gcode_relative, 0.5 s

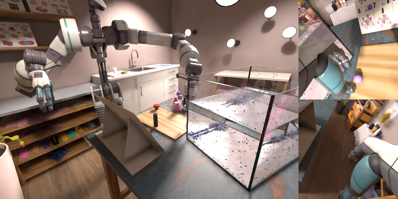R 448 -362 252, 0 0 -100, 100 0 0, 119, tips 21 -14 152, 30 130 154, 6 130 155. L 697 349 115, 0 -1 -100, -75 66 0, 43, tips 21 -26 153, 30 -90 154, 6 -90 155. Camera 1262 -199 470, -84 42 -34, 47 88 -7

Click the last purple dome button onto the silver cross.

T1 G91 G1 X0.2 Y0.1 Z0.0
T2 G91 G1 X10.3 Y-11.4 Z-34.3 A0.5 B0.1 C0.3 S42.8
